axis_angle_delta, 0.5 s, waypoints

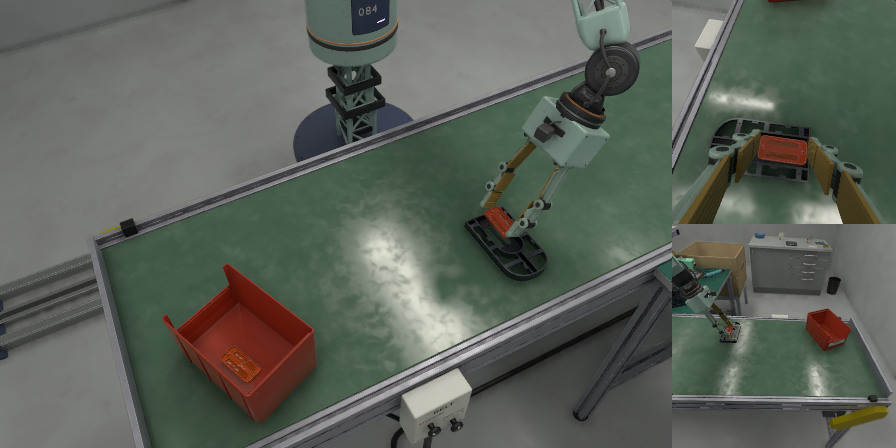R 938 -110 820, -2 -48 -88, -100 0 2, 76. Base. Camera 1517 -712 1719, -60 24 -76, 43 90 -6

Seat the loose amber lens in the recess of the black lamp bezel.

position: 0.3 -0.4 -2.8; rotation: -0.72 -0.61 0.33 1.0; gripper: 7.2
base: 0.0 0.1 0.0
